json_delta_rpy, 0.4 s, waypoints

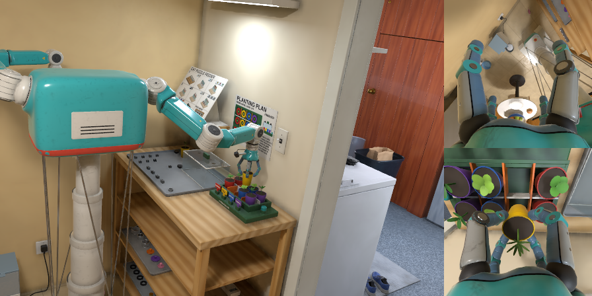R -165 -719 145, -2 1 -100, 73 -69 -2, 46, tips 0 -30 123, 30 0 123, 0 30 123, -29 0 123. L 415 51 365, 0 0 -100, 0 -100 0, 126, tips 0 73 123, 73 0 123, 0 -73 123, -73 0 123. Base. Camera -1573 418 872, 78 -54 -32, -53 -84 12

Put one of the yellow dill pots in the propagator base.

{"right": {"position": {"x": -0.1, "y": 0.3, "z": -49.8}, "rotation": {"roll": 0.1, "pitch": -0.2, "yaw": 0.0}, "grip": 0.25, "thumb": {"thumb_x": 0.0, "thumb_y": 9.6, "thumb_z": -3.0}, "index": {"index_x": -13.8, "index_y": 0.0, "index_z": -4.4}, "middle": {"middle_x": 2.0, "middle_y": -13.0, "middle_z": -4.0}, "ring": {"ring_x": 12.0, "ring_y": 0.0, "ring_z": -4.2}}, "left": {"position": {"x": 0.2, "y": -0.1, "z": 0.0}, "rotation": {"roll": 0.0, "pitch": 0.1, "yaw": 0.0}}, "base": {"forward": 0.0, "left": -0.1, "turn_left": 0.0}}
